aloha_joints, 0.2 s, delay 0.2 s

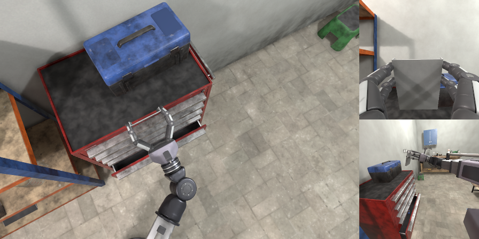R joints -34 41 71 113 -59 -13, 543 560 868, 0 94 33, 100 0 1, 94, tips 18 -57 147, 18 52 146, -18 52 146, -18 -58 147. Torso joints 823. Camera 521 306 1547, 15 28 -95, 88 -48 0
[-0.587, 0.041, 0.071, 1.971, -1.023, -0.231, 0.74, 0.018, -0.057, 0.147, 0.018, 0.052, 0.146, -0.018, 0.052, 0.146, -0.018, -0.058, 0.147, 0.823]

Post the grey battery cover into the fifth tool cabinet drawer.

[-0.586, 0.041, 0.071, 1.969, -1.023, -0.229, 0.62, 0.018, -0.032, 0.147, 0.018, 0.017, 0.143, -0.018, 0.016, 0.142, -0.018, -0.023, 0.146, 0.775]
